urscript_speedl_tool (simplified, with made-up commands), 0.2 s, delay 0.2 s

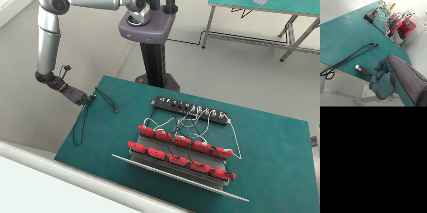R -475 739 423, 8 100 -3, 90 -9 -43, 0, tips 18 41 106, 19 53 107, 7 45 63, -10 43 56, -22 42 51. Base. Camera 754, -5 89 45, 100 6 0

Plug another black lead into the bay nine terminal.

speedl(in_tool([-0.020, 0.118, 0.023, -0.01, -0.01, 0.21]), a=5)
rq_move(255)
set_thumb([0.000, 0.000, 0.000])
set_index([0.000, 0.000, 0.000])
set_middle([0.000, 0.000, 0.000])
set_ring([0.000, 0.000, 0.000])
set_little([0.000, 0.000, 0.000])
set_base([0.000, 0.000, 0.00])
